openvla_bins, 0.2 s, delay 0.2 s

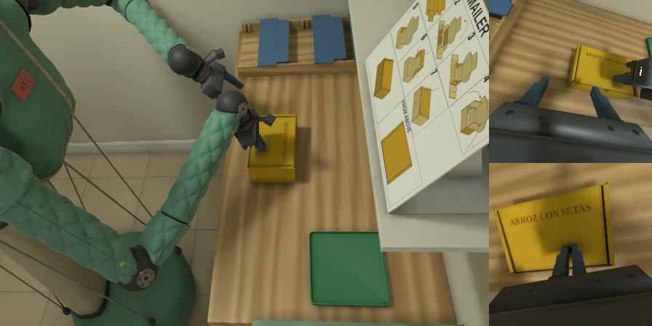R 52 -52 1386, 41 50 76, -3 84 -54, 8. L -21 -216 1433, 78 43 46, -9 80 -60, 80. Base. Camera 1161, -12 -60 -79

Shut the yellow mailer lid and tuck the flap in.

118 128 98 128 132 125 142 128 128 128 128 128 128 186 128 128 128
